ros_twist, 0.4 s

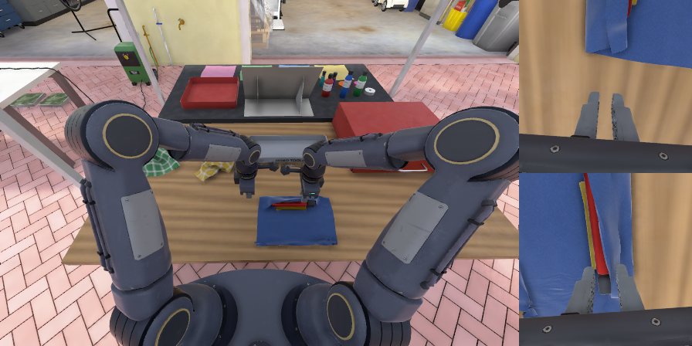R 427 -167 75, 0 1 -100, 100 -1 0, 23. L 434 38 85, -1 0 -100, -100 0 1, 14. Base. Head 0 52. Camera 49 0 693, 62 0 -78, 0 -100 0

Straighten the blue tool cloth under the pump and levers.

right_twist: {linear: {x: 0.005, y: -0.164, z: -0.002}, angular: {x: -0.01, y: 0.00, z: 0.00}}
right_gripper: {position: 0.014}
left_twist: {linear: {x: -0.001, y: -0.068, z: -0.024}, angular: {x: 0.00, y: -0.02, z: 0.00}}
left_gripper: {position: 0.014}
cmd_vel: {linear: {x: 0.000, y: 0.000}, angular: {z: 0.000}}
head: {pan: 0.00, tilt: 0.00}
